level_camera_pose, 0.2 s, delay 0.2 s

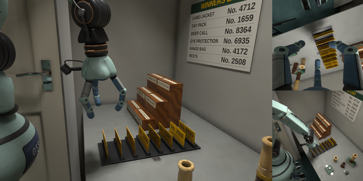R -94 180 498, 6 99 9, 52 -11 85, 73, tips 0 -48 147, 37 21 146, -37 21 146. Base. Camera 364, 0 25 97, 100 -2 0
R477545374506599509552489585073t500500500i500500500m500500500 B500500500

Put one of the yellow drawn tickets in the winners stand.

R476547373506599509554489583074t500503500i502501500m498501500
